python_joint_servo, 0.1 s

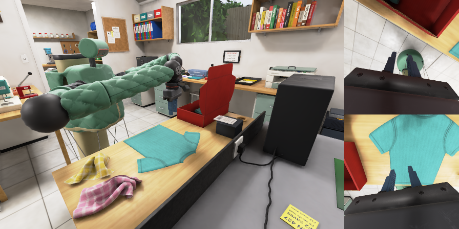R joints 101 43 -86 110 -78 98 -106, 711 -138 165, 0 0 -100, -11 -99 0, 34. L joints 121 58 -106 127 109 -89 60, 588 237 164, 0 0 -100, -11 -99 0, 30. Torso joints 446. Base. Camera 1003 -838 468, -36 85 -39, 92 38 -2
right.servo_j([1.771, 0.748, -1.504, 1.916, -1.369, 1.707, -1.842])
right.gripper.move(0.034)
left.servo_j([2.114, 1.006, -1.843, 2.213, 1.906, -1.557, 1.055])
left.gripper.move(0.030)
torso.move(0.446)
base.move(0.000, 0.000, 0.000)

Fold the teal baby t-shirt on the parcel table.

right.servo_j([1.770, 0.791, -1.506, 1.936, -1.371, 1.710, -1.839])
left.servo_j([2.101, 0.919, -1.826, 2.229, 1.920, -1.519, 1.122])
